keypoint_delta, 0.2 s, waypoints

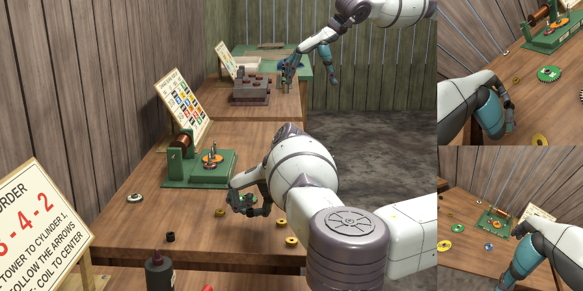R 284 313 1453, 0 100 0, -95 0 32, 119, tips 21 -14 152, 30 130 154, 6 130 155. L 59 597 1087, 0 100 0, 95 1 -32, 6, tips 24 -38 132, 27 -75 135, 9 -54 80. Camera 1483, -1 34 94, 100 4 0

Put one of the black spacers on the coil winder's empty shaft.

R500500500 L493465532495500501506500497t501492497i501508497m500498498
